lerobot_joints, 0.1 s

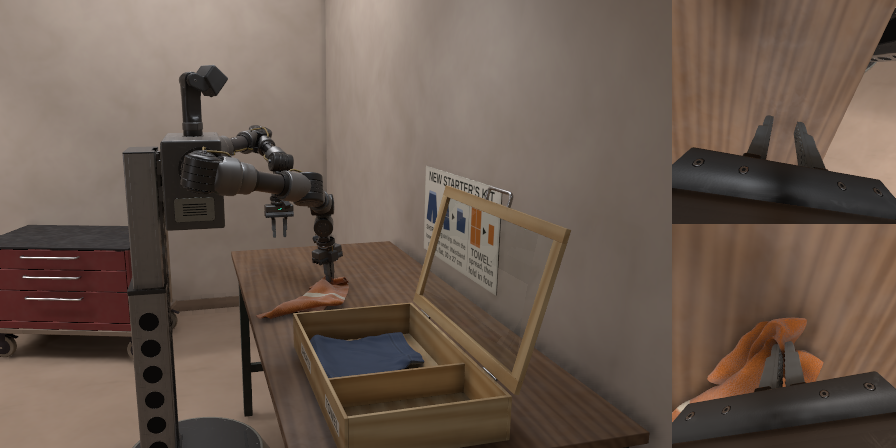R joints 78 -21 -115 52 -61 -3 -132, 520 121 29, 12 7 -99, 87 47 14, 5. L joints 100 55 -118 136 -72 -10 79, 360 339 155, 0 0 -100, -100 -2 0, 30. Torso joints 803. Base. Camera 77 -2017 717, 21 95 -22, 98 -21 -1
{"right_j1.pos": 77.8, "right_j2.pos": -20.8, "right_j3.pos": -115.3, "right_j4.pos": 52.5, "right_j5.pos": -61.0, "right_j6.pos": -2.6, "right_j7.pos": -131.6, "right_grip.pos": 5, "left_j1.pos": 100.0, "left_j2.pos": 54.9, "left_j3.pos": -117.6, "left_j4.pos": 135.9, "left_j5.pos": -72.0, "left_j6.pos": -9.8, "left_j7.pos": 79.1, "left_grip.pos": 27, "t1.pos": 803.2, "forward.pos": 0.0, "left.pos": 0.0, "turn_left.pos": 0.0}

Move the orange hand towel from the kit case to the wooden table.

{"right_j1.pos": 77.8, "right_j2.pos": -20.7, "right_j3.pos": -115.3, "right_j4.pos": 52.6, "right_j5.pos": -60.9, "right_j6.pos": -2.6, "right_j7.pos": -131.5, "right_grip.pos": 4, "left_j1.pos": 100.0, "left_j2.pos": 54.9, "left_j3.pos": -117.6, "left_j4.pos": 135.8, "left_j5.pos": -72.0, "left_j6.pos": -9.7, "left_j7.pos": 79.1, "left_grip.pos": 27, "t1.pos": 803.0, "forward.pos": 0.0, "left.pos": 0.0, "turn_left.pos": 0.0}
